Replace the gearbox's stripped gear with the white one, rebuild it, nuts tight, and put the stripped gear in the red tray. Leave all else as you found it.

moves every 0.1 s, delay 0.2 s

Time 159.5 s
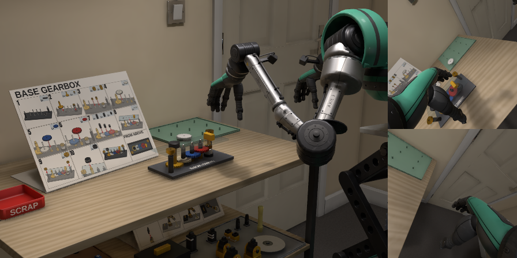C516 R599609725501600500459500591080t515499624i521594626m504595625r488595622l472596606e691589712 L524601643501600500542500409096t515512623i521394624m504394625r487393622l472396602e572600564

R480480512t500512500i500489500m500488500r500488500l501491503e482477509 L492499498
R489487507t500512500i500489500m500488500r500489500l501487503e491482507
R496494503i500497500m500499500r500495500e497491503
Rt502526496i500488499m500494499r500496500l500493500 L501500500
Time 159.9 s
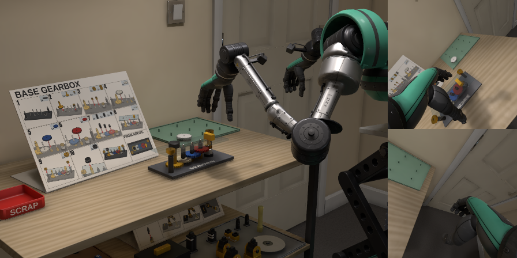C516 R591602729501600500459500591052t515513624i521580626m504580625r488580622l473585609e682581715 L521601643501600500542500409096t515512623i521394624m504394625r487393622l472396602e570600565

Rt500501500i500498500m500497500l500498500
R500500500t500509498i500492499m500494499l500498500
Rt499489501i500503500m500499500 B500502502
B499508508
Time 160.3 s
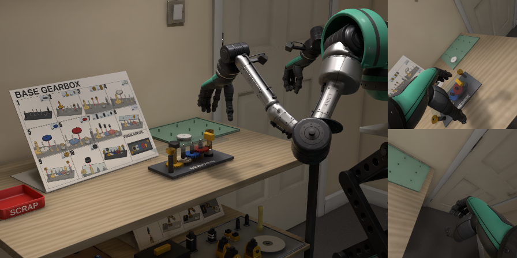C516 R591602729500600500459500591038t515523624i521575625m504577625r488578622l473581609e683580715 L521601643501600500542500409096t515512623i521394624m504394625r487393622l472396602e570600565

B498516516
B497524523
B496531531
B494538537
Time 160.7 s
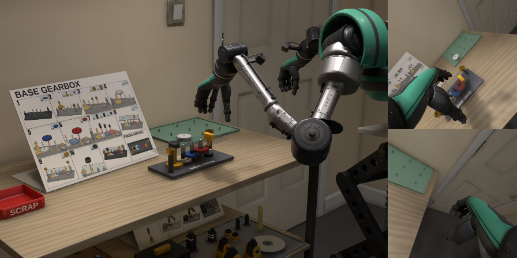C516 R582602724500600500455500590045t515517624i521577625m504577625r488578622l473580609e674580713 L515601634500600500546500411096t515512623i521394624m504394625r487393622l472396602e567600558

B493543543
B492548547
B492551552
B491553553
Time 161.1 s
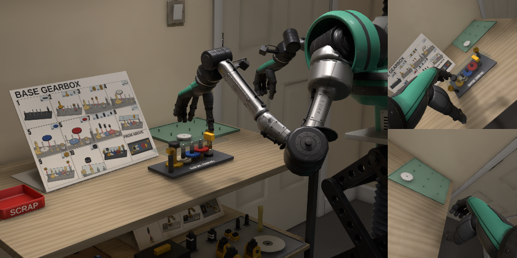C516 R556602704500600500445500584045t515517624i521577625m504577625r488578622l473580609e648580704 L500601608500600500556500417096t515512623i521394624m504394625r487393622l472396602e561600538

B491554554
B491554553
B492552552
B492548548
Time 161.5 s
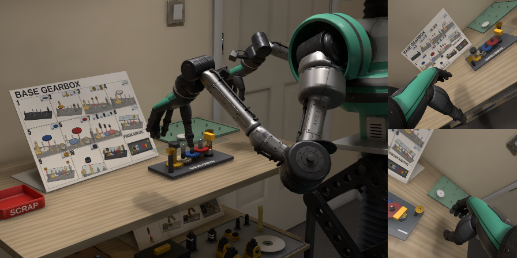C516 R522602671500600500432500573045t515517624i521577625m504577625r488578622l473580609e617580689 L483601566501600500569500428096t515512623i521394624m504394625r487393622l472396602e556600512

B493544544
B494538538
B495532532
B496525524
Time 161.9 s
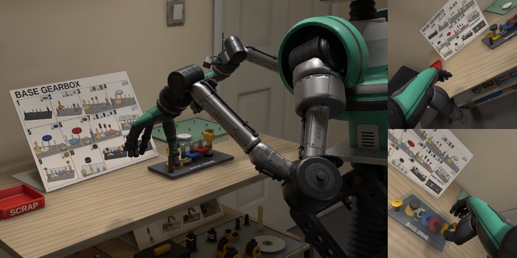C516 R504602647500600501424500565045t515517624i521577625m504577625r488578622l473580609e593580673 L477601538501600501577500436096t515512623i521394624m504394625r487393622l472396602e555600489

B498517517
B499508509
hold
hold
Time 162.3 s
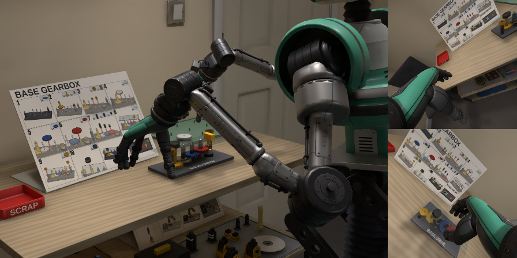C516 R496602634500600501421500561045t515517624i521577625m504577625r488578622l473580609e583580665 L475601524501600501580500440096t515512623i521394624m504394625r487393622l472396602e556600480

hold
hold
hold
hold
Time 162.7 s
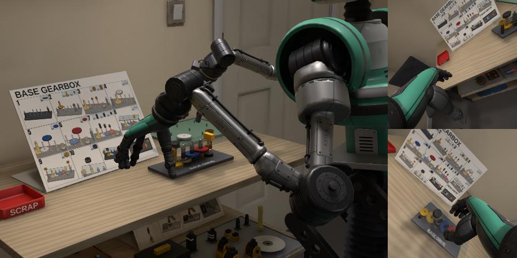C516 R496602635500600500421500561045t515517624i521577625m504577625r488578622l473580609e583580665 L475601525500600500580500440096t515512623i521394624m504394625r487393622l472396602e556600480

hold
R499496500500497500500
R496494500500494500500
R494497500500489500500
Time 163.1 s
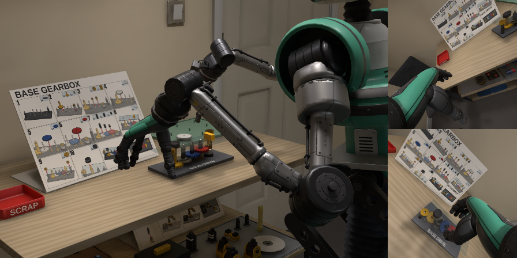C516 R496602635500600500420500560045t515517624i521577625m504577625r488578622l473580609e583580665 L475601525500600500580500440096t515512623i521394624m504394625r487393622l472396602e556600480

R492503500500485500500
R492508500500483500500
R491509500500482501500
R491510500499482501500
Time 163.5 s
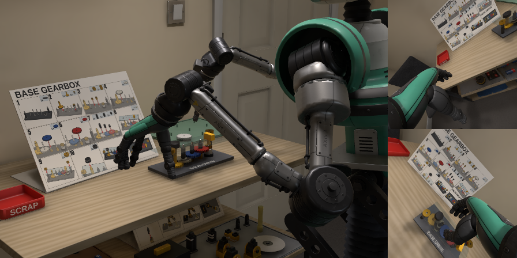C516 R493602635501600501410500543045t515517624i521577625m504577625r488578622l473580609e585579667 L475601525500600500580500440096t515512623i521394624m504394625r487393622l472396602e556600480

R491510500499482500500
R491510500500483500500
R491510500500483501500
R493512500499484501500
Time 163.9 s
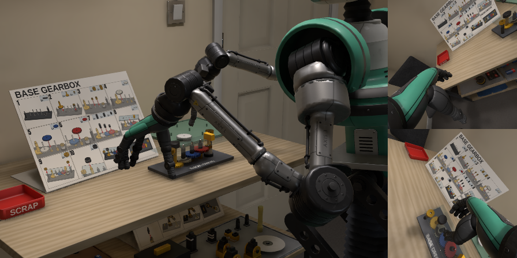C516 R489606635500600500402500519045t515517624i521577625m504577625r488578622l473580609e586580668 L475601525500600500580500440096t515512623i521394624m504394625r487393622l472396602e556600480

R494514500499487500500
R496518500500492500500
R498520500
R500514500
